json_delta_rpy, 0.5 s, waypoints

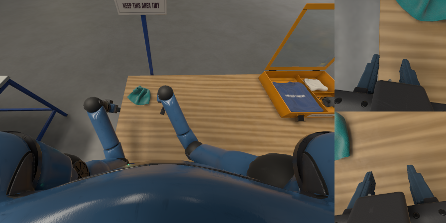R 540 11 165, 44 0 -90, 0 -100 0, 59. L 477 344 157, 44 2 -90, -13 -99 -8, 39. Base. Head 0 60. Camera 97 0 788, 50 0 -87, 0 -100 0

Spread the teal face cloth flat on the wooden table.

{"right": {"position": {"x": 5.7, "y": 24.2, "z": -11.8}, "rotation": {"roll": 0.1, "pitch": -0.1, "yaw": 0.4}, "grip": 0.60}, "left": {"position": {"x": 30.6, "y": 3.4, "z": -7.4}, "rotation": {"roll": 7.9, "pitch": 6.5, "yaw": -13.2}}, "head": {"pan": 0.1, "tilt": -0.1}}
